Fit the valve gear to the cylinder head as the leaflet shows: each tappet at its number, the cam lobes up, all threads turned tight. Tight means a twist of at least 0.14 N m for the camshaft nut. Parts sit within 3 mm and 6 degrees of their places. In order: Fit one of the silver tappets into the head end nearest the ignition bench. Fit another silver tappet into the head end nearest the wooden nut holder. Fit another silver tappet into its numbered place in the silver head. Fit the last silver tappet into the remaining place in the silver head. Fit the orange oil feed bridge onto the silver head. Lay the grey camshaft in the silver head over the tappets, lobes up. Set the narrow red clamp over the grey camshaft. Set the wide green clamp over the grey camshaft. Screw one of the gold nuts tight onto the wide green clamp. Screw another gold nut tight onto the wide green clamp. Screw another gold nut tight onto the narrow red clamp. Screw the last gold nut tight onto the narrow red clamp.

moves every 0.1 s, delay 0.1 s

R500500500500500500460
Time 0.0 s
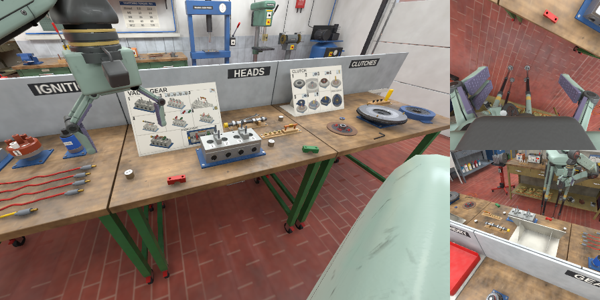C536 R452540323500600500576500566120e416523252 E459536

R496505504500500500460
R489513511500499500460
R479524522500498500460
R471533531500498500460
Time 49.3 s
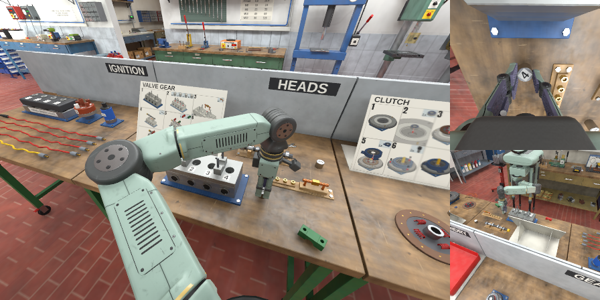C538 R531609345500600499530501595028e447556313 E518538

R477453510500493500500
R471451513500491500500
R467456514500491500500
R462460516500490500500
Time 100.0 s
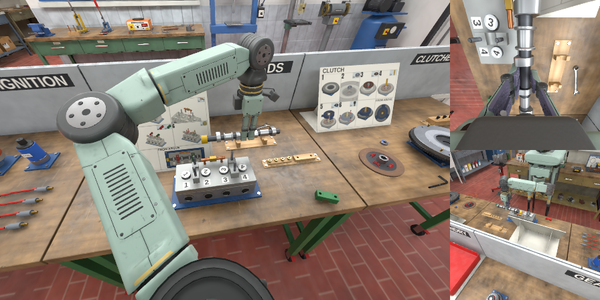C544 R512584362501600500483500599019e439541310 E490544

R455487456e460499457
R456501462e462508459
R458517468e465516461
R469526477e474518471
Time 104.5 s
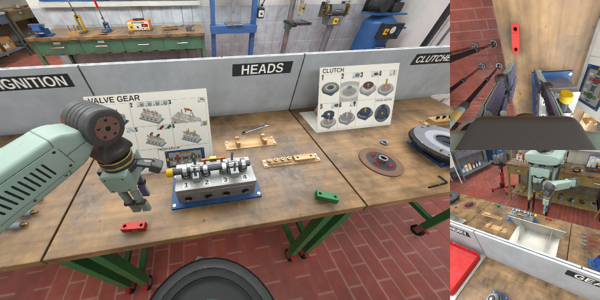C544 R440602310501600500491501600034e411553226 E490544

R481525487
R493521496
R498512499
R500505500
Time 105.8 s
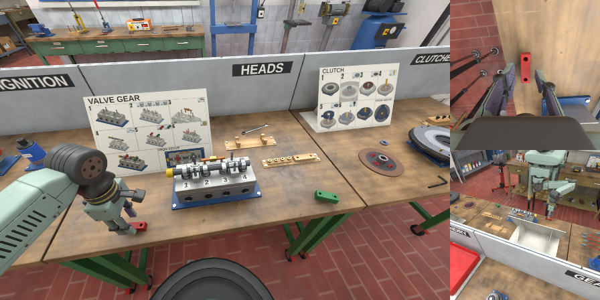C544 R430619304500600499492501600038e412564216 E490544

R500510500
R500506500
hold
R500501500
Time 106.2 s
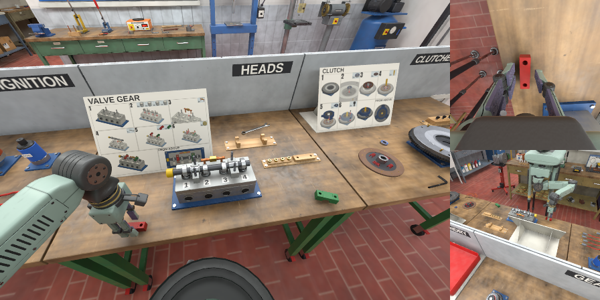C544 R430622304500600499492501600038e411565216 E490544

hold
hold
hold
R500500500500500500462
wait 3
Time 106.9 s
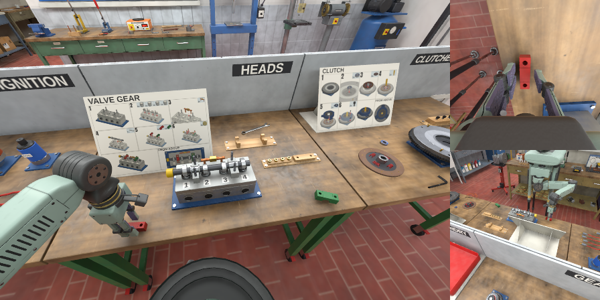C544 R430623304500600500492500600030e411566216 E490544

hold
hold
hold
hold
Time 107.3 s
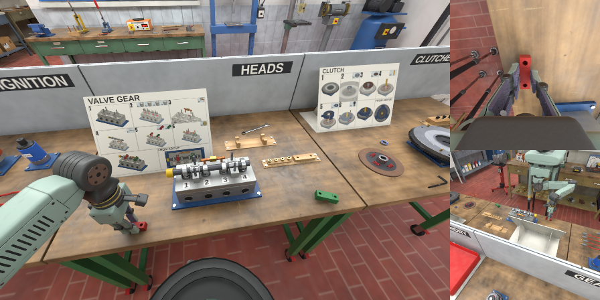C544 R430623304500600500492500600020e411566216 E490544

hold
hold
R501493500500501500500
R502481500
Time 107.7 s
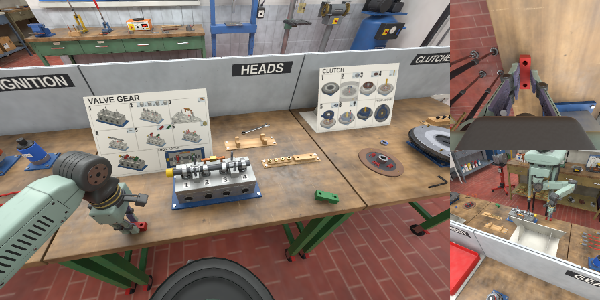C544 R430622304500600499493500600020e412565216 E490544

R511468506500509500500
R526460514500523500500
R539456521500534500500
R544459523499538500500
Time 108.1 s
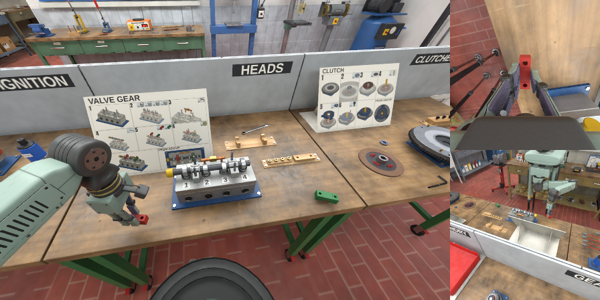C544 R435611307500600500509500600019e411560221 E490544

R546460525499540499500e499466547
R547460526500541499500e504464549
R546461529500541500500
R544465536500542499500
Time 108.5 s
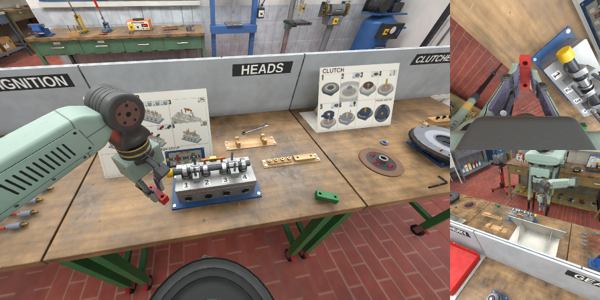C544 R456591319499600500567501574019e410545247 E490544

R540471541500541499500
R535476544500538500500
R527487537501530500500
R516504523501518500500e507503528
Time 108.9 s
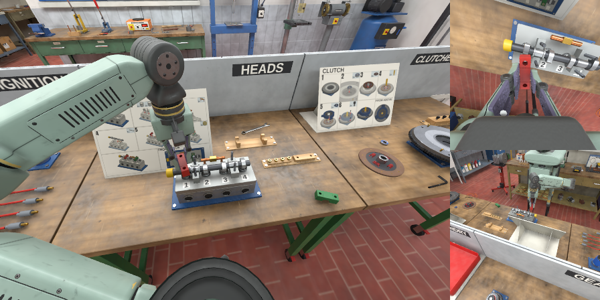C544 R471580334499600499595501532019e414543269 E490544

R505514509501507500500e501506509
R501512503e499504501
R500506501
R499502500500500500500
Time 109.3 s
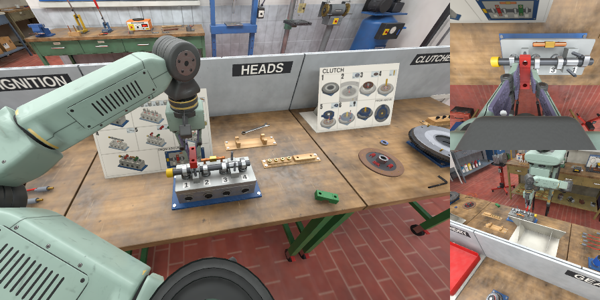C544 R475583340499600500599501516019e415545277 E490544

hold
hold
hold
hold
R500502500500499500500
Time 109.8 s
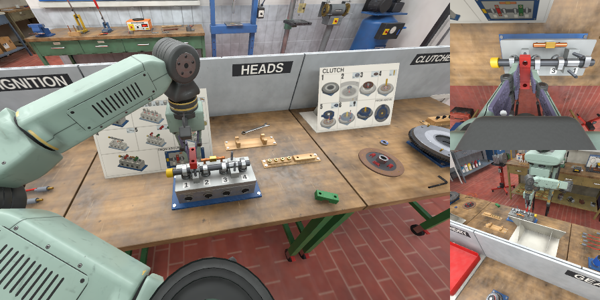C544 R475583340499600500599501516019e415545276 E490544

R500504500500498500500
R499509500
R499513500
R500510500
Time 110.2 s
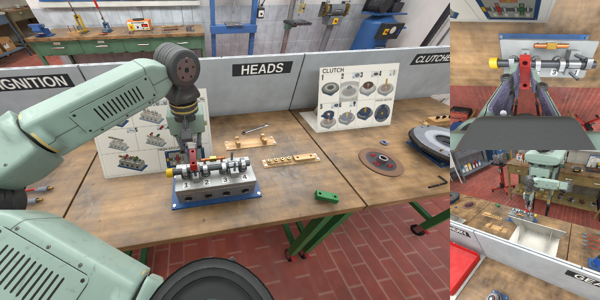C544 R474586340499600500598501518020e415546276 E490544

hold
hold
hold
R500508500
R500517500
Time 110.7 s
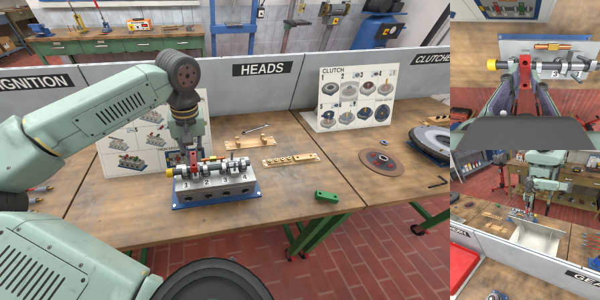C544 R474588340499600500598501517019e414547276 E490544

R500518500
R500513500
R500506500
hold
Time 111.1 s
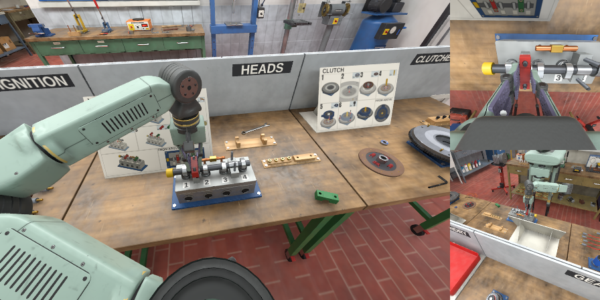C544 R475594340499600500598501517019e413550276 E490544

hold
R500501499500500500512
hold
R500500500
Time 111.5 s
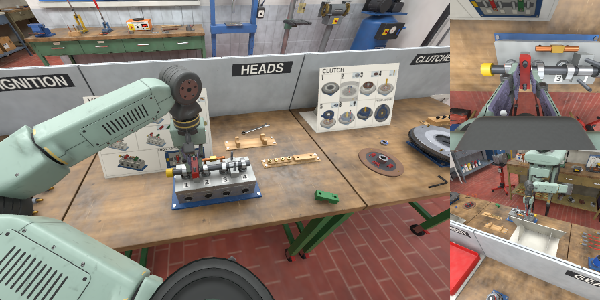C544 R475595340500600500598500517022e413550276 E490544

hold
hold
hold
R500494500
R501483500
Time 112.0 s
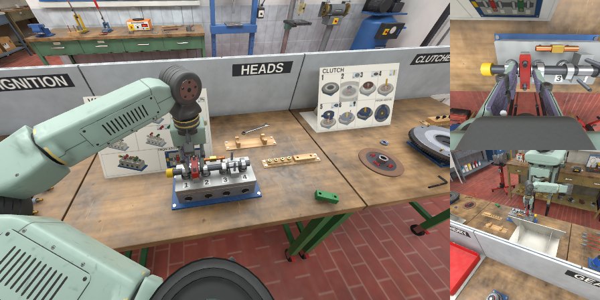C544 R475595340499600500598501517032e413550276 E490544

R513474502500496500500
R532471504500491500500
R549475505500486500500
R558483505500484500500
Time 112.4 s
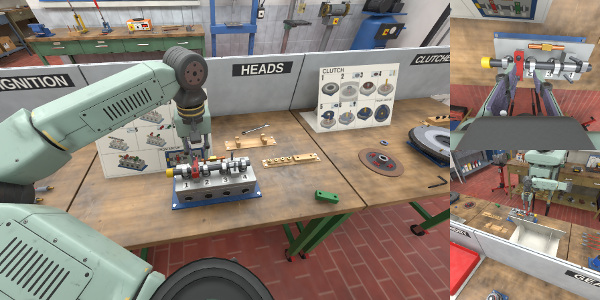C544 R481586341499600500597500524032e417544280 E490544

R561493502500483500500e531484540
R562504498500482499500e530493540
R560512495500482499500e529504541
R560517492500483499500e532511544
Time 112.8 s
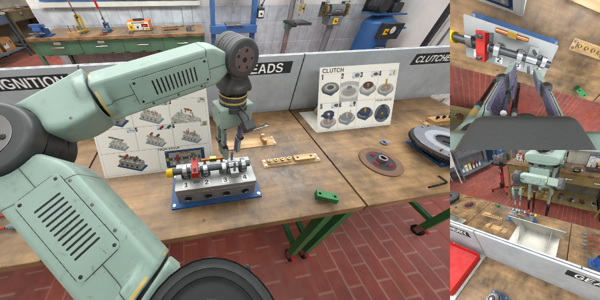C544 R505582342499600500588501547032e430536296 E490544

R560520491500483499500e536512543
R560519491500483499500e540510540
R560519491500482499500e544511538
R558519492501483500500e546504531
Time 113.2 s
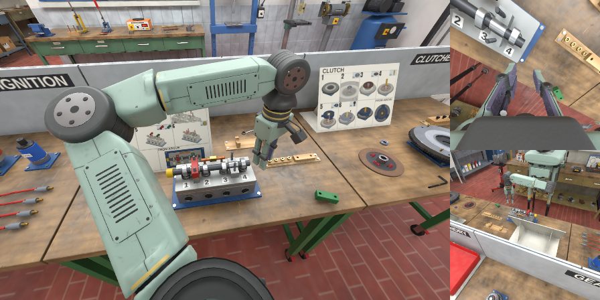C544 R531589339499600499574501567032e445539314 E490544

R560520491501483499500e551510531
R560519491501482499500e553512528
R560519491500482499500
R559519492500483499500
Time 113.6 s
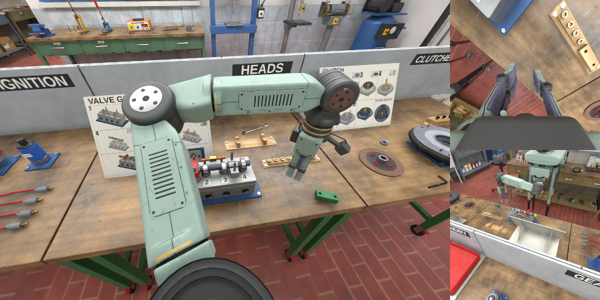C544 R559599334499600499552501585032e473543330 E490544

R558519492500484499500
R554519493501484499500
R542519495501487499500
R522521498
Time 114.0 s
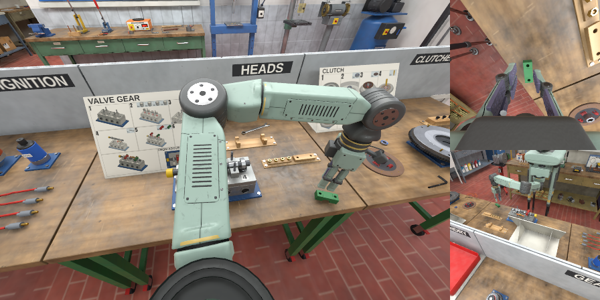C544 R583606331499600499531501595032e494544333 E490544

R508519500500498499500
R501512501500499499500
R500505501
hold
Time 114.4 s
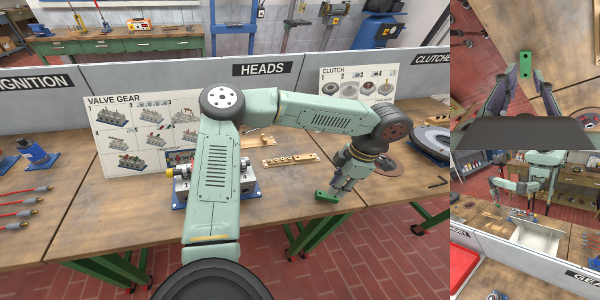C544 R586613331499600499527501596032e497547334 E490544

hold
hold
R499510500500500500512
R499520500
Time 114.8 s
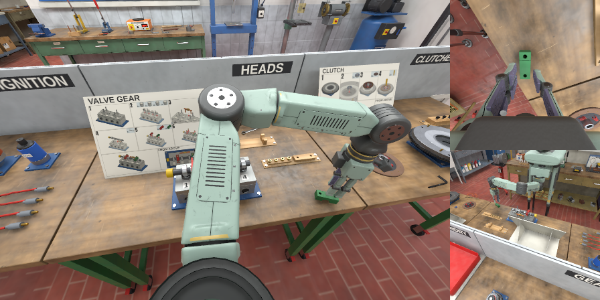C544 R586615331500600500527500596032e496547334 E490544

R499521500
R500517500
R500511500
R500506500
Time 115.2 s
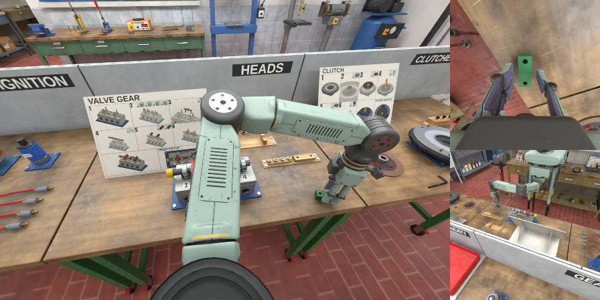C544 R586622331500600499527501596044e496550335 E490544

hold
R500501500
hold
hold
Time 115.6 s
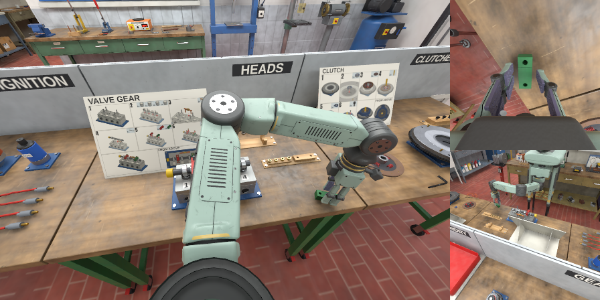C544 R586623331500600500527500596044e497551335 E490544

hold
R500500500500500500460
R500500500500500500460
R500500500500500500460
R500500500500500500461
hold
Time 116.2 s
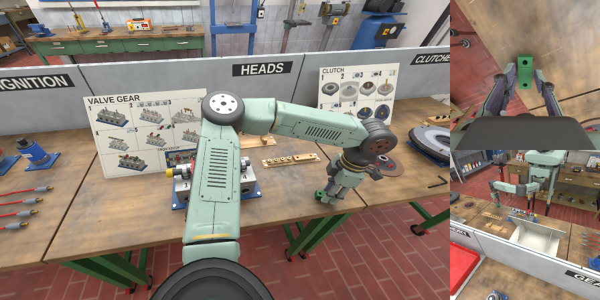C544 R586623331500600500527500596032e497551335 E490544

hold
hold
hold
hold
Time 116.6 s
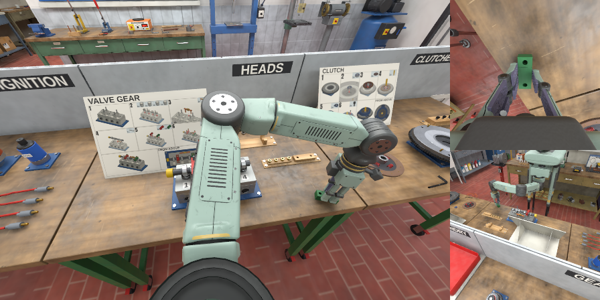C544 R586623331500600500527500596026e497551335 E490544

hold
R499494500
R498483500
R488473502500505500500
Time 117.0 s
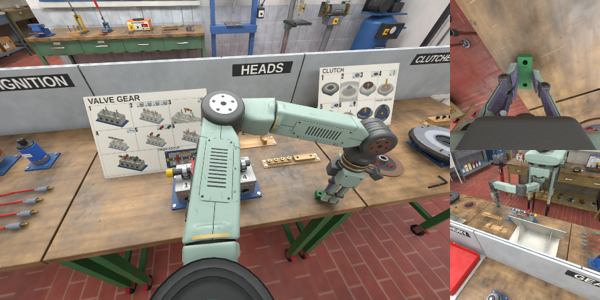C544 R586622331500600500527501596026e496551335 E490544

R471468505500512500500
R454468509500518500500
R446471510499521500500
R443473510499523501500
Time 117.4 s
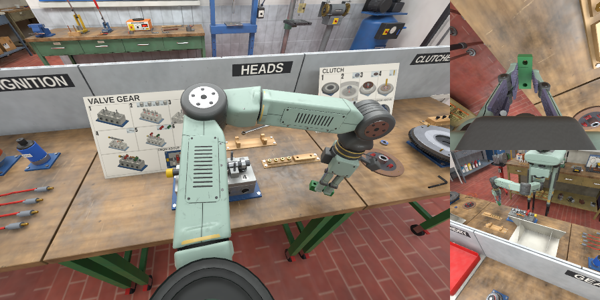C544 R575610333500600500541500591025e485546333 E490544

R444474510500523501500
R443475510500524501500
R444475510499523501500
R443474510499523501500
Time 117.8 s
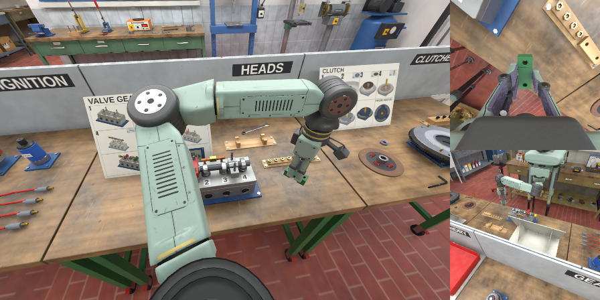C544 R552599337500600500568500573025e462545327 E490544

R444475510500523501500
R444475510500523501500e460500473
R443474511499523501500e462495469
R444474510499522501500e466490466
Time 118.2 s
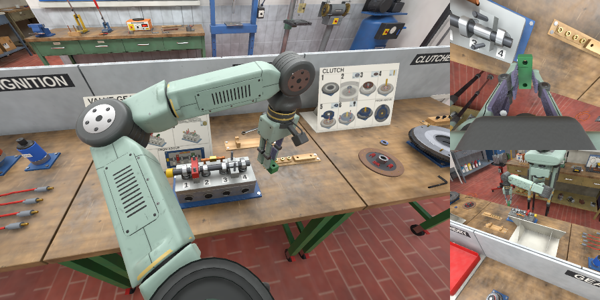C544 R528588341500600500588500547025e444547316 E490544

R448477510500521500500e471490467
R461488507500517500500e479498477
R477504504500510501500e487502486
R492513502e494498492
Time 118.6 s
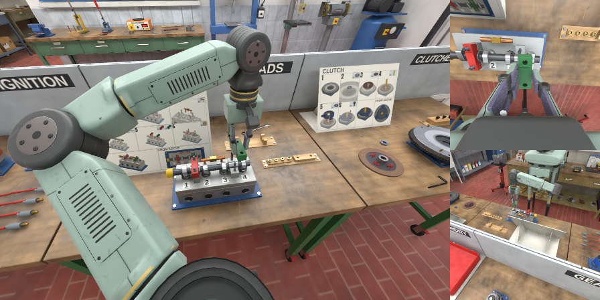C544 R507579344500600500598500519025e431545304 E490544

R498511501e498492493
R500504500e499493495
R500502500e499497497
hold
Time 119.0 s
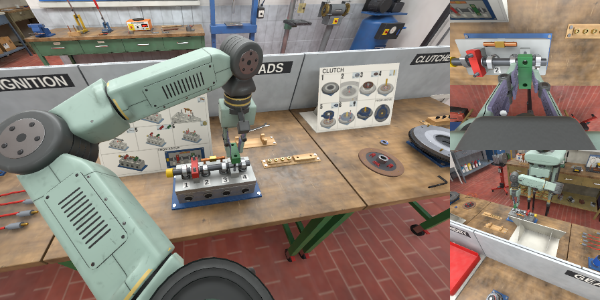C544 R505583345499600500599501516025e430543301 E490544

hold
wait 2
R500502501
R500505501
R500510501
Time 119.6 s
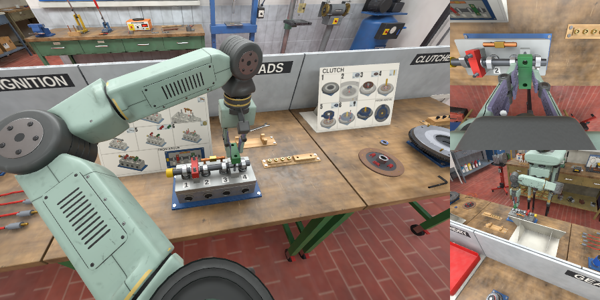C544 R505584345499600500599501516025e430543301 E490544

R499512500
R499509500
hold
hold
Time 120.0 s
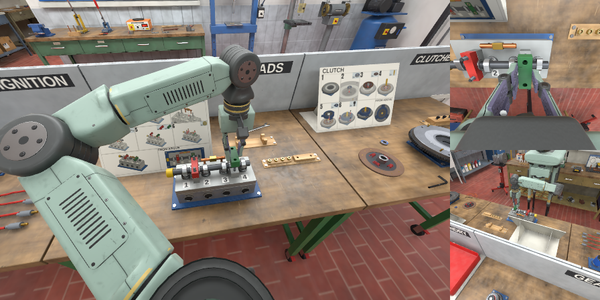C544 R505588345499600500599501516026e429544301 E490544

hold
R501509500
R501517500
R500518500
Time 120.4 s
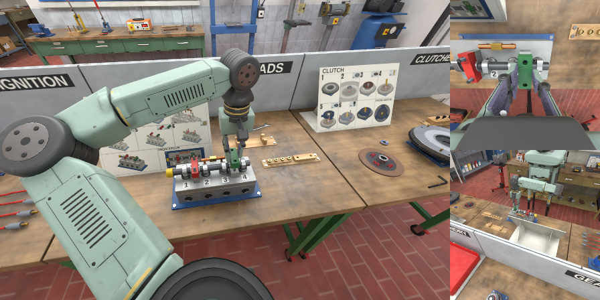C544 R505591345499600500599501516025e429545301 E490544

R500512500
R500506499
R500502500
hold
